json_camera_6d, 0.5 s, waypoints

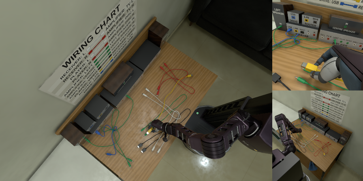R 97 257 1109, -36 54 76, -68 -71 19, 5, tips 13 27 104, 14 51 106, 6 38 53, -8 36 47, -18 35 43. Base. Camera 1240, 0 -24 -97
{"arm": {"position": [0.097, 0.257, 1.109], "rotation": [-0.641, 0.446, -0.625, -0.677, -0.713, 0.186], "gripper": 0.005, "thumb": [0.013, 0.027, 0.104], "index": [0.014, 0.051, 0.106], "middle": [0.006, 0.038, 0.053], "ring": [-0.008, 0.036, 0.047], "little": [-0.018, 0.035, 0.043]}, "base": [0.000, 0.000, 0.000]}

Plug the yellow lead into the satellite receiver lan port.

{"arm": {"position": [0.096, 0.252, 1.090], "rotation": [-0.640, 0.448, -0.624, -0.678, -0.712, 0.184], "gripper": 0.000, "thumb": [0.015, 0.036, 0.101], "index": [0.015, 0.041, 0.103], "middle": [0.006, 0.038, 0.053], "ring": [-0.008, 0.036, 0.047], "little": [-0.018, 0.035, 0.044]}, "base": [0.000, 0.000, 0.001]}
